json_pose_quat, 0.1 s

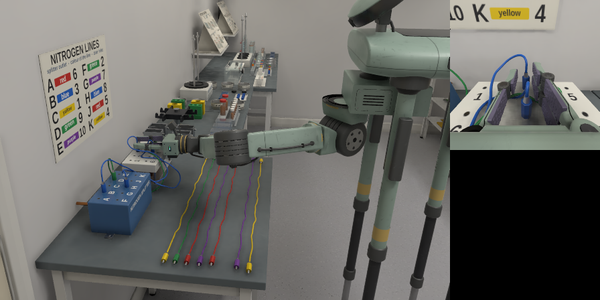R 901 -123 890, 100 1 -5, 1 -100 0, 26. Base. Camera 417 1201 1443, 12 -92 -38, -99 -14 1
{"arm": {"position": [0.901, -0.123, 0.890], "rotation": [0.002, -0.726, -0.003, -0.688], "gripper": 0.026}, "base": [0.000, 0.000, 0.000]}

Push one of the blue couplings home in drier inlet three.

{"arm": {"position": [0.901, -0.124, 0.890], "rotation": [0.003, -0.725, -0.002, -0.688]}}
